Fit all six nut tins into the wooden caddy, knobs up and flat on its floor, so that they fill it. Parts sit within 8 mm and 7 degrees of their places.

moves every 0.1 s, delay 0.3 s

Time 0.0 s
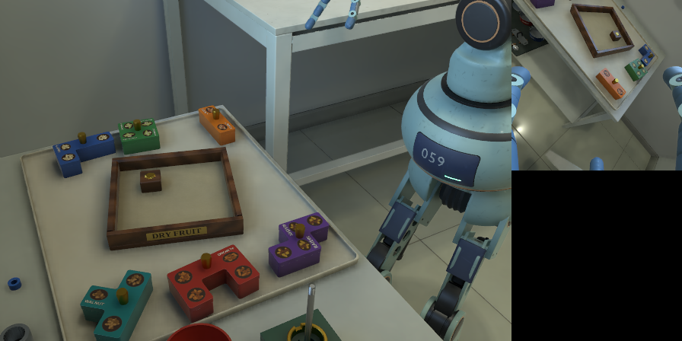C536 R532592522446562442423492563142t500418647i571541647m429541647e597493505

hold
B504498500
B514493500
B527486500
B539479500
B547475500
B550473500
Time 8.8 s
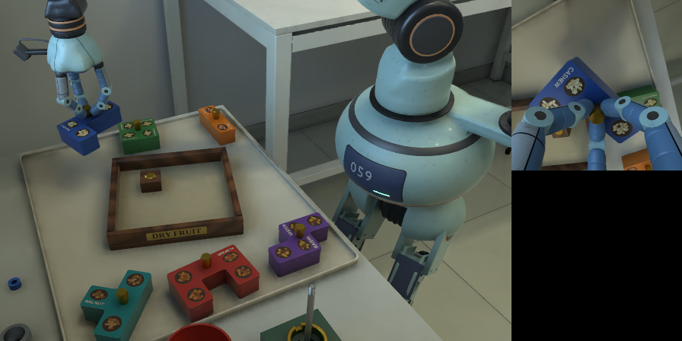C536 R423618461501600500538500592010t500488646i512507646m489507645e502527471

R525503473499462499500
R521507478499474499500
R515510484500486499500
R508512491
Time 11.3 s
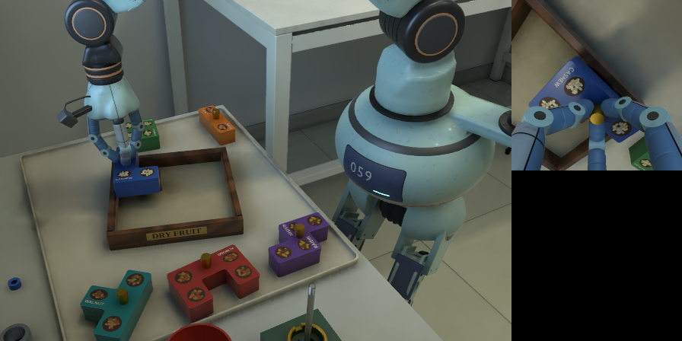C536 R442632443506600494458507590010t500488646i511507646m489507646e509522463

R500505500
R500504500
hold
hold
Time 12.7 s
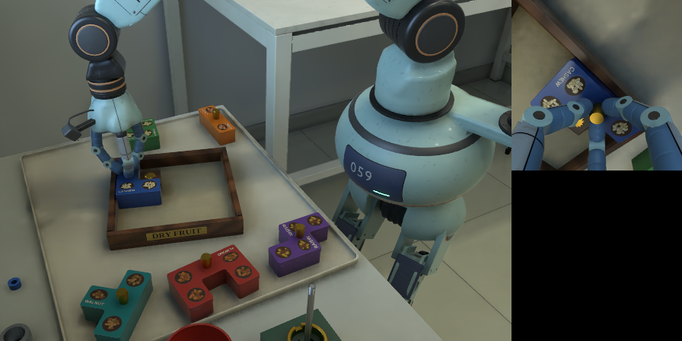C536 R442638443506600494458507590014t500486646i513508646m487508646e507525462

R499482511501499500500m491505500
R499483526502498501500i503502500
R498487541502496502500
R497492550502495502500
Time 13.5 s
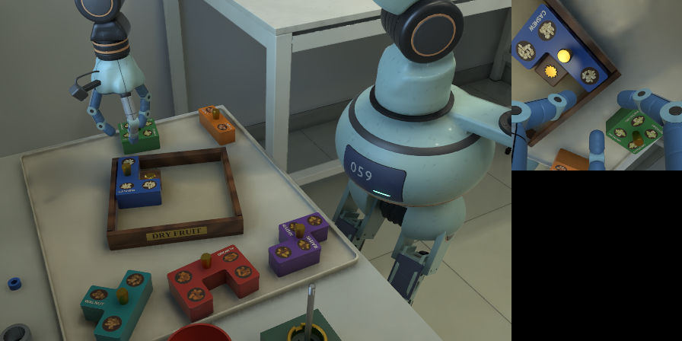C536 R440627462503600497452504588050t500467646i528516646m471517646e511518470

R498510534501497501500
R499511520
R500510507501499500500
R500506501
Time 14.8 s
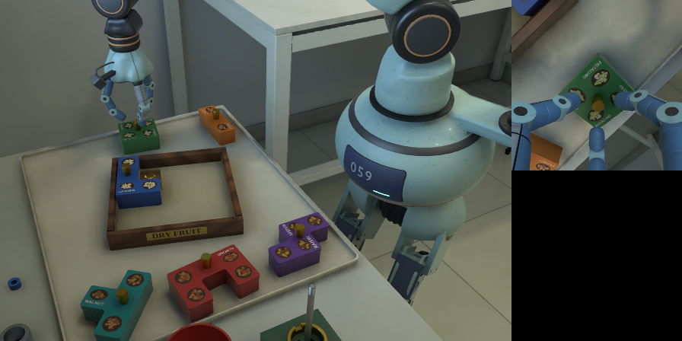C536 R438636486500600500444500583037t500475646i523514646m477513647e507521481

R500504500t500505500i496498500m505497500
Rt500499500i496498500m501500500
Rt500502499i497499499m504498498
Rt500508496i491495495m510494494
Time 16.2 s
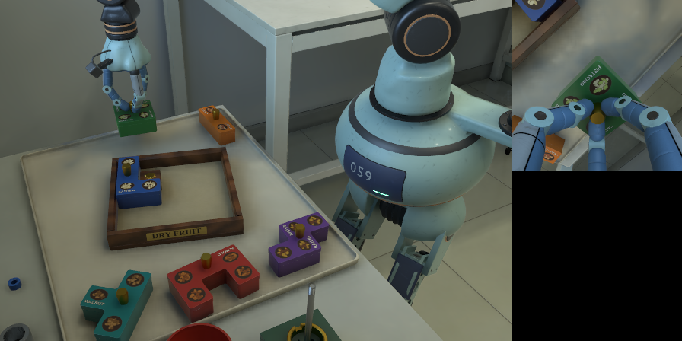C536 R437627485500600500444500583010t500488646i512507646m489507646e510518480

R510489447499504500500
R510492447499504500500
R510494447499504500500
R510496446499504500500
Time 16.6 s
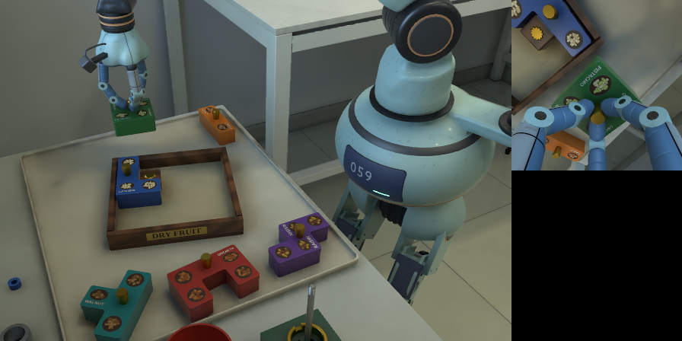C536 R441619469501600500446501584010t500488646i512507646m489507646e515513473

R510499445499504499500
R510501448499504499500
R510504451499504500500
R508507459
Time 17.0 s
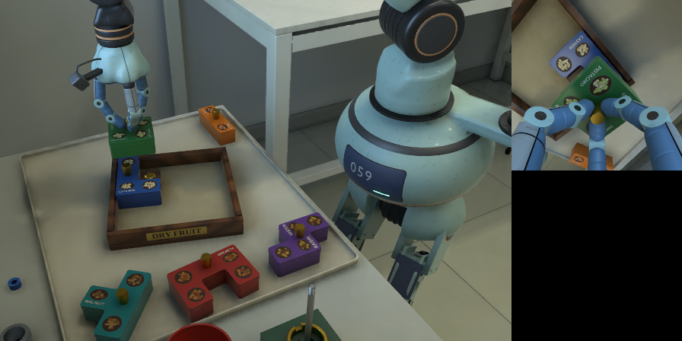C536 R446617442501600499453501588010t500488646i512507646m489507646e519513462

R506510469
R503511483
R501510493
hold
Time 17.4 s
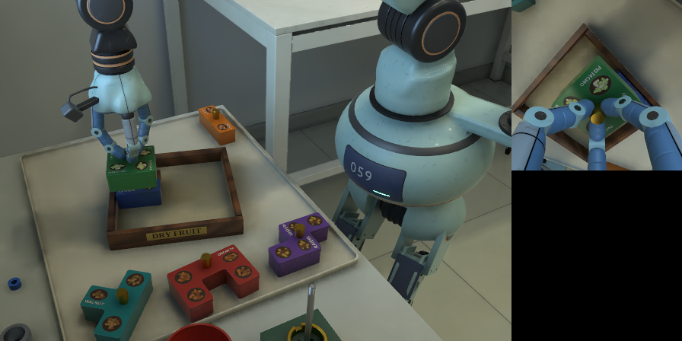C536 R450618424501600499456502590010t500488646i512507646m489507646e520515456

hold
hold
R500500500500501500500
R500501500
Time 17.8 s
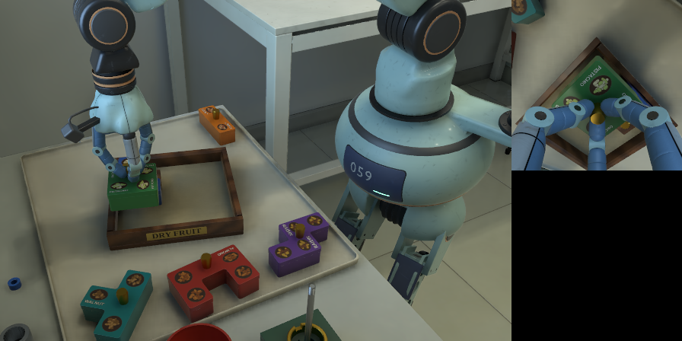C536 R451623419501600498456502590010t500488646i512507646m489507646e518517453

R501506500
R502510499499500499500
R501513499499501499500
R500513499
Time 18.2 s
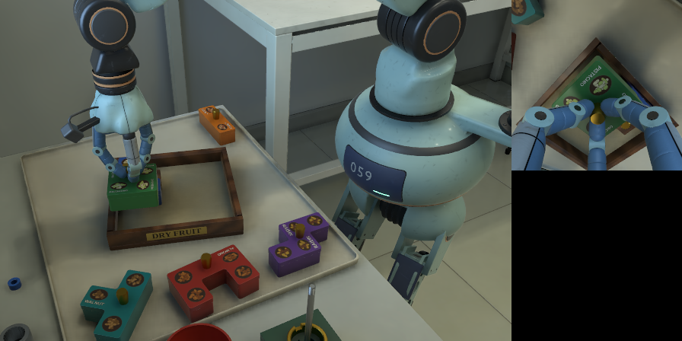C536 R451623419501600498457502590010t500488646i512507646m489507646e518517453

R501511500
R501510500
R500510501
R500510501
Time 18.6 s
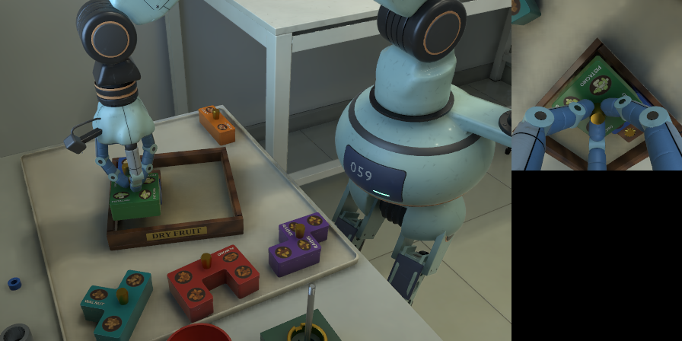C536 R452628419502600497458503591010t500488646i512507646m489507646e516519452

R500511501
R500511500
R500509500
R500507500
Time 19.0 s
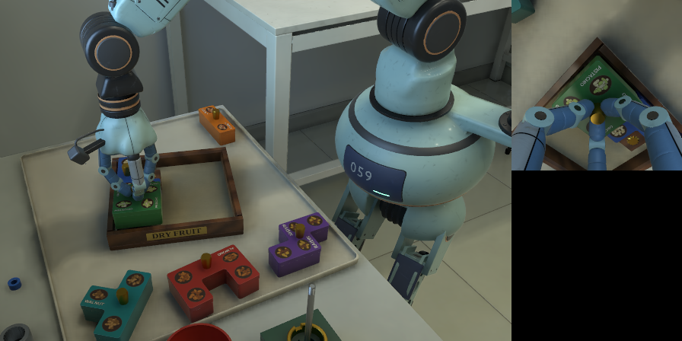C536 R452633419502600497458503591010t500488646i512507646m489507646e515521452

R500505500
R500503500
hold
hold
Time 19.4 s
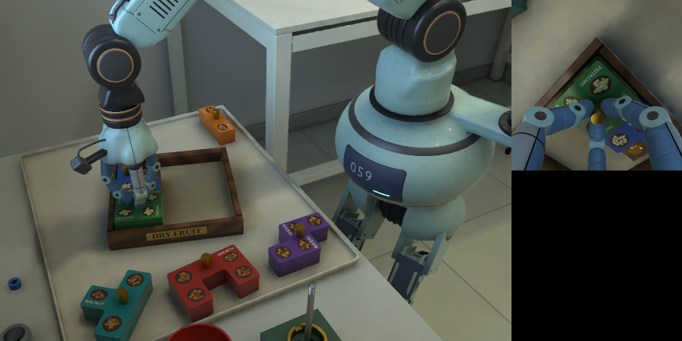C536 R452637419502600497458503591010t500488646i512507646m489507646e513523451

hold
Rt500506497i492496496m508496496
R500499500t500499500i499500500m501500500
R500498500t500498500i502501500m498501500
R500497500t500496500i503502500m497502500
R500494500t500489500i509505500m491505500
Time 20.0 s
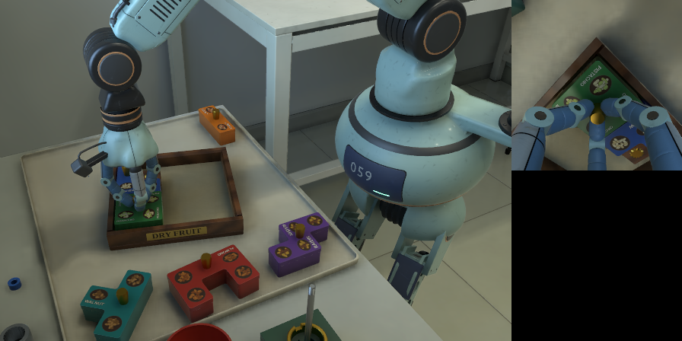C536 R452638419502600497458503591010t500488646i512507646m489507646e513523451

R501490500t500481500i517510500m484509500
R503485497t500484500i513508500
R508482492500501500500t500491500i508505500m491505500
R518483481501508500500
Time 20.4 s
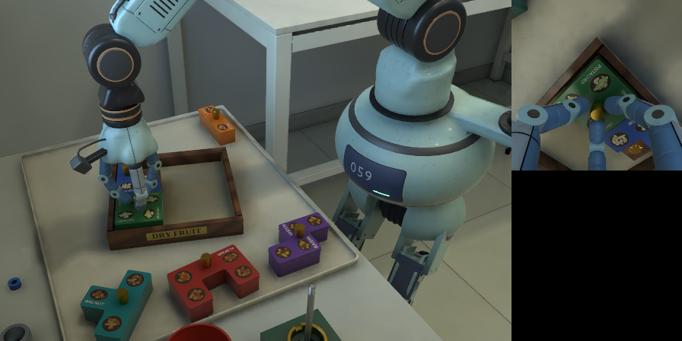C536 R452636419502600497458503591025t500480646i518510646m483510647e514522451

R528487470501515501500m499500500
R535493463501521501500
R539496460501525500500
R538500461501526500500
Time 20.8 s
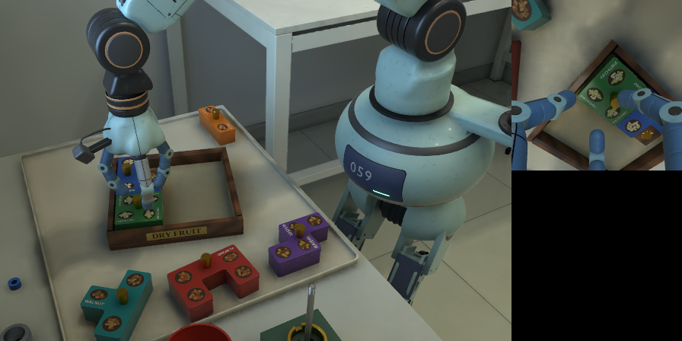C536 R458629414501600498466503594050t500467646i528516646m472517647e518518450

R536503462501526500500
R530507468501520500500
R523510476500513500500
R514511486499507500500
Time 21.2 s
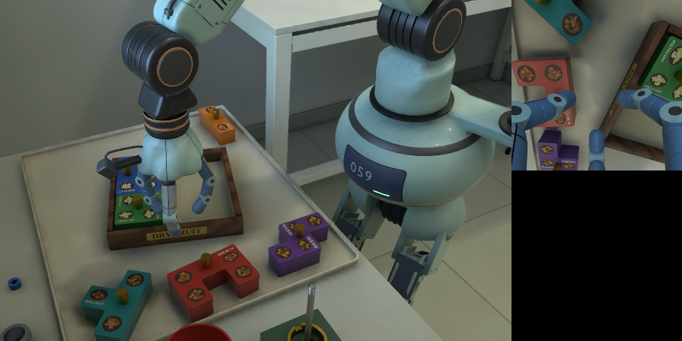C536 R476628395500600500507500600050t500467646i528516646m471516647e529515442

R506510494
R501506498
R500502499500500499500
R500500500
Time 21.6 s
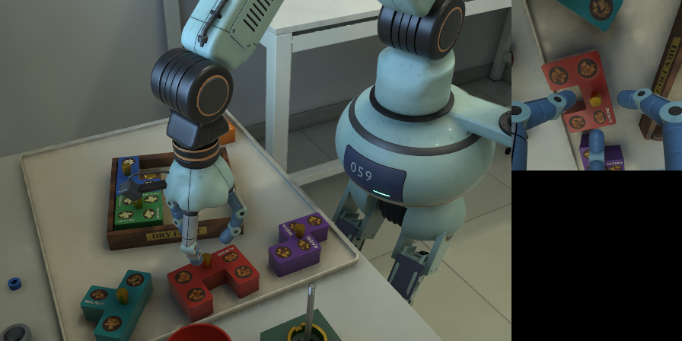C536 R483632388499600500519500598050t500467646i528516646m471516647e531516438

R500500501500500500500
hold
R500501500t500506500i495497500m505497500
R500505500t500512500i490494500m511494500
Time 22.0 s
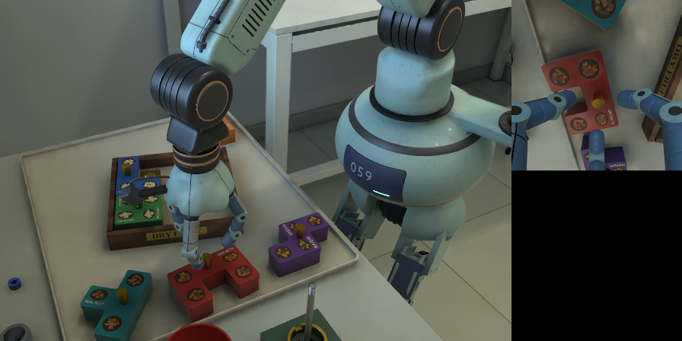C536 R483633388500600500519500598050t500467646i528516646m471516647e530517437

R500510500t500512500i490494500m511494500
R500514500t500512500i490494500m511494500
R501514501t500512500i490494500m511494500
R501511500t500502499i497499499m503498498
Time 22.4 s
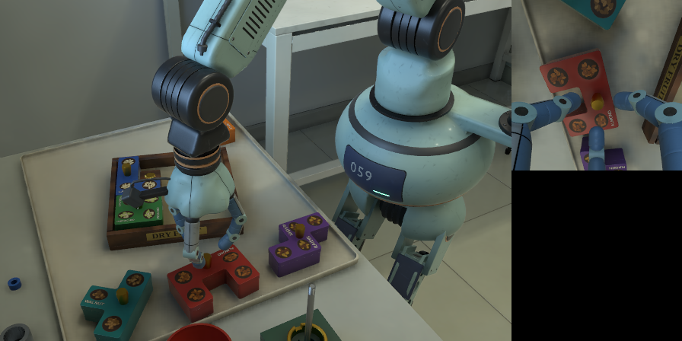C536 R483634388500600500519500598036t500475647i523513647m477513647e530517437

R500508500t500506497i492495496m509495495
Rt500502499i498499499m503498499
Rt500507498i492495497m508495497
Rt500511496i487493494m513492494
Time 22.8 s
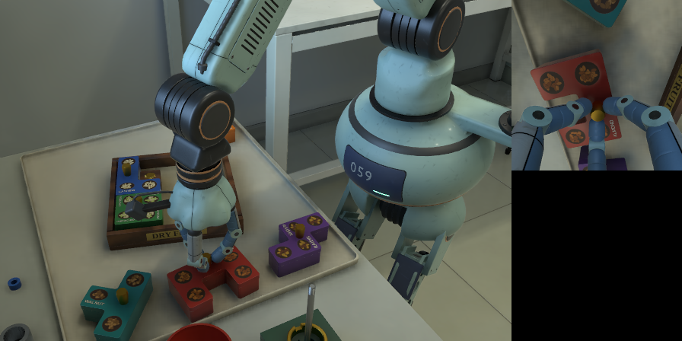C536 R484640388500600500519500598014t500485646i514508646m487507645e528520435

Rt500513494i484491491m516491490
R500499500
R500494500
R500487500
R500476500
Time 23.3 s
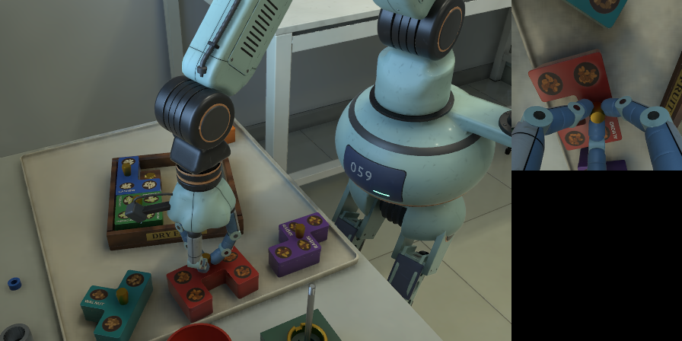C536 R484640388500600500519500598010t500488646i512507646m489507646e528520435

R500467501
R499468502
R499476505
R498483508500496500500
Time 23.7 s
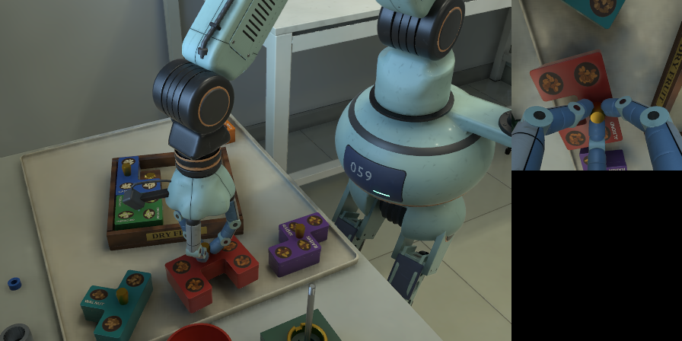C536 R484631388500600500519500598010t500487646i512507646m489507646e531516438

R498486511500490500500
R498489513500481500500
R497491514500472500500
R497493514500465499500
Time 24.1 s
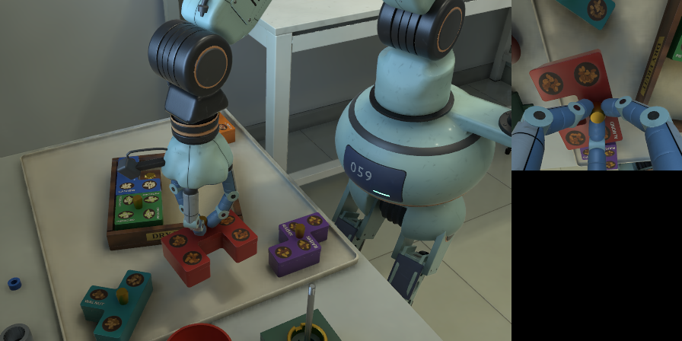C536 R483622391500600500512500599010t500487646i512507646m489507646e534511443

R497494514501460499500
R497495514501456500500
R498495514500455500500
R498496513500456500500
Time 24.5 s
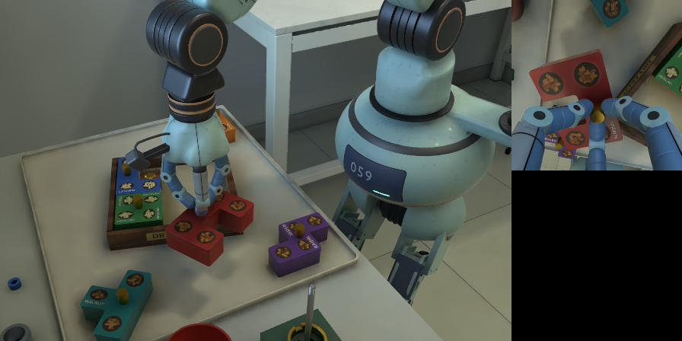C536 R481619398500600500463500593010t500487646i512507646m489507646e535509447

R497497513500456500500
R497497514500455500500
R497497514500455500500
R498498514500455500500
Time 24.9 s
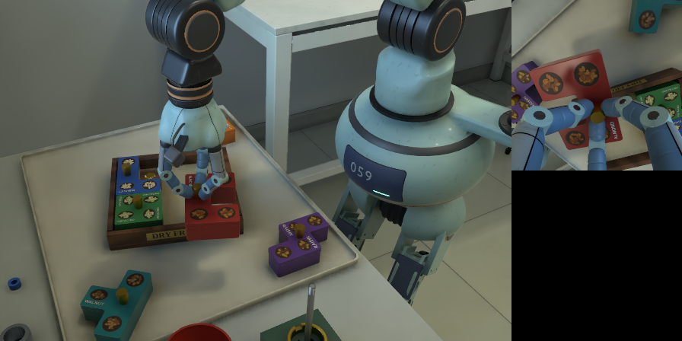C536 R480617403500600499417500556010t500487646i512507646m489507646e536507449

R498499514500456500500
R497499513501456500500
R497500512501456500500
R498502512500460500500
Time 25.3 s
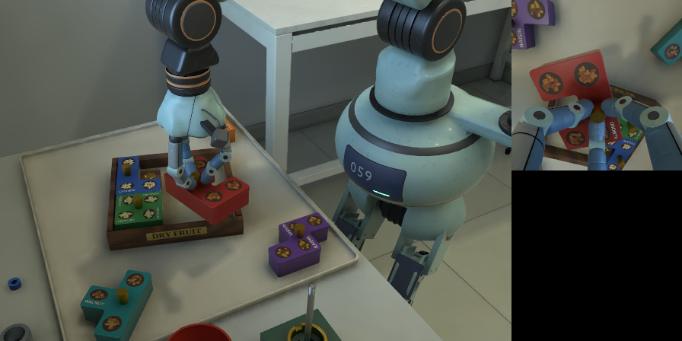C536 R479617410500600499401500483010t500487646i512507646m489507646e536505453

R498502512500464500500
R498503511500473500500
R498505511500481500500i485493492m516491490
R499507509501490500500
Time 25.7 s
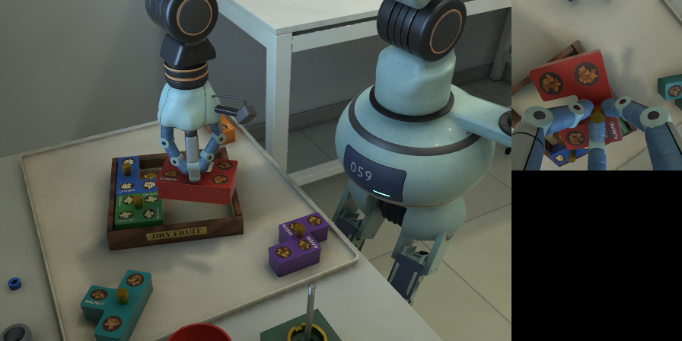C536 R478617415500600499429499430010t500487646i512507646m489507646e536504455

R499508506
R499508504500499500500
R499507502
R500504501
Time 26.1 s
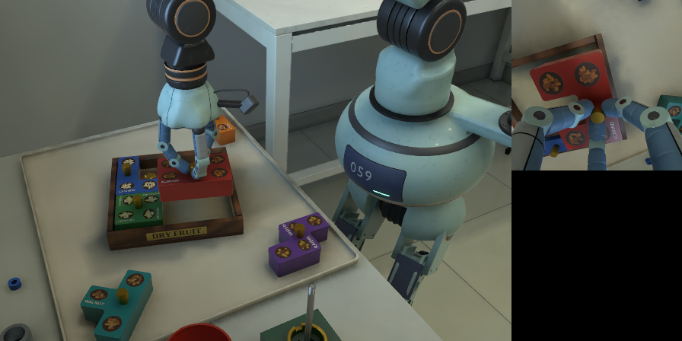C536 R477620419500600499443499418010t500488646i512507646m489507646e535505456

hold
hold
hold
R501506500501500500500
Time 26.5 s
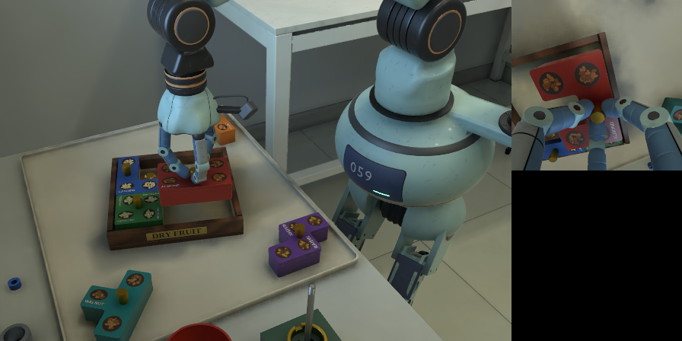C536 R477623419500600499443499418010t500488646i512507646m489507646e534505455

R501511500502500500500
R501513500502499500500
R501513500
R500511500
R500510500
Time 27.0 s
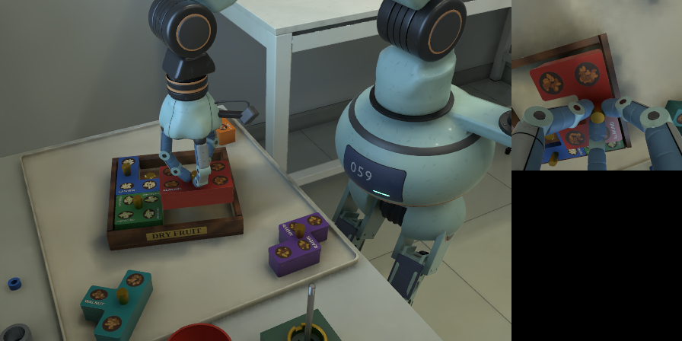C536 R477626419500600501443501418010t500488646i512507646m489507646e532507454

R500509500
R500510500
R499511500
R499511500
